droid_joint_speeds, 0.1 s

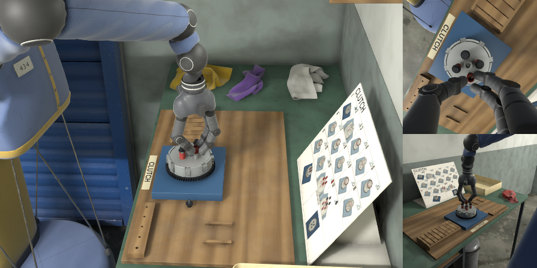R joints 126 29 -123 116 -64 21 133, 681 -119 928, 0 0 -100, 76 65 0, 7, tips 0 -16 176, 15 16 178, -15 12 177. Torso joints 555. Base. Camera 1049 -1318 1805, -23 80 -56, 96 26 -3

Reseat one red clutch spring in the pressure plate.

[0.00, 0.00, 0.00, 0.00, 0.00, 0.00, 0.00, 1.00, 0.000, 0.000, 0.000, 0.000, 0.000, 0.000, 0.000, 0.000, 0.000, 0.000, 0.000, 0.000, 0.00]
